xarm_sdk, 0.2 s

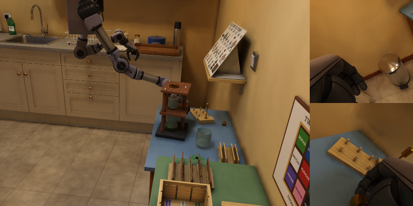R 605 -297 42, 0 0 -100, 100 -10 0, 18, tips 15 30 124, 22 64 125, 5 62 125, -12 41 58, -27 38 53. L 346 284 251, 2 5 -100, -100 2 -2, 31, tips 15 -24 125, 23 -70 125, 5 -69 125, -11 -40 66, -27 -37 59. Base. Camera 99 -1790 792, 19 89 -40, 98 -19 5
right.set_servo_cartesian([605.3, -296.5, 41.8, 179.9, 0.2, 84.4])
right.set_gripper_position(156)
right.move_thumb(15.1, 30.5, 124.0)
right.move_index(22.0, 63.9, 125.1)
right.move_middle(5.0, 62.2, 125.0)
right.move_ring(-11.6, 41.1, 57.5)
right.move_little(-27.3, 38.4, 53.0)
left.set_servo_cartesian([346.2, 284.3, 250.7, -178.7, 2.9, -91.1])
left.set_gripper_position(271)
left.move_thumb(15.0, -23.9, 124.7)
left.move_index(22.5, -69.7, 125.4)
left.move_middle(5.0, -69.3, 124.8)
left.move_ring(-11.3, -40.0, 65.8)
left.move_little(-27.0, -37.4, 59.1)
base.move(0.0, 0.0, 0.0)

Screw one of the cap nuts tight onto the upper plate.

right.set_servo_cartesian([605.6, -296.6, 42.0, 179.9, 0.2, 84.4])
right.set_gripper_position(26)
right.move_thumb(17.0, 49.1, 118.1)
right.move_index(21.0, 53.9, 122.1)
right.move_middle(5.0, 53.2, 121.8)
right.move_ring(-11.5, 41.3, 57.1)
right.move_little(-27.2, 38.9, 51.6)
left.set_servo_cartesian([346.3, 284.3, 250.7, -178.7, 2.9, -91.1])
left.set_gripper_position(273)
left.move_thumb(15.0, -23.8, 124.7)
left.move_index(22.6, -68.8, 125.4)
left.move_ring(-11.6, -40.6, 65.4)
left.move_little(-27.4, -37.2, 58.4)
base.move(0.0, 0.1, 0.0)
